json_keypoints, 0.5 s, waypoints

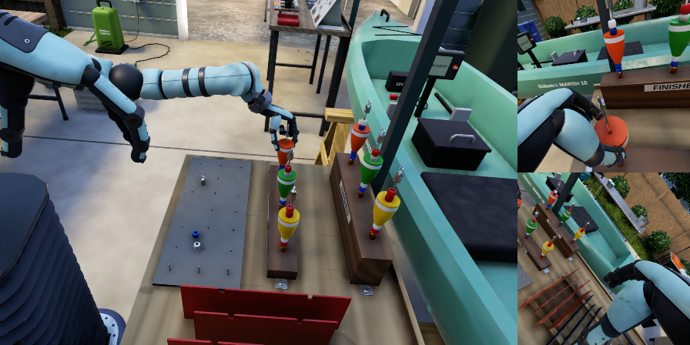R 408 -228 446, 0 0 -100, 100 0 0, 81, tips 13 -10 103, 18 89 104, 3 90 105. L 721 218 131, 13 -49 -86, -94 -34 5, 23, tips 12 -13 104, 13 -60 105, 5 -38 53. Base. Camera 515 -477 616, 15 76 -63, 99 -14 7
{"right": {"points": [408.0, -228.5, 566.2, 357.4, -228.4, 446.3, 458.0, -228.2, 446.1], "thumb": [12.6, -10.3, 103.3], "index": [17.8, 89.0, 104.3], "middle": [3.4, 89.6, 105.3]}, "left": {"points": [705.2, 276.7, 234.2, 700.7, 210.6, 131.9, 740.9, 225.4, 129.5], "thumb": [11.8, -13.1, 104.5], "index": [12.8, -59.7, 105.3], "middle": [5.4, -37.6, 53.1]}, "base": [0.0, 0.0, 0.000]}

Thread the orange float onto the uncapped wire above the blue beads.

{"right": {"points": [407.7, -228.4, 566.3, 357.1, -228.3, 446.4, 457.7, -228.1, 446.2]}, "left": {"points": [704.0, 278.2, 234.5, 699.7, 212.3, 132.1, 739.4, 226.8, 129.8], "thumb": [12.7, -12.1, 104.7], "index": [12.8, -60.9, 105.4], "middle": [5.4, -37.1, 53.3]}, "base": [-0.1, -0.2, 0.000]}
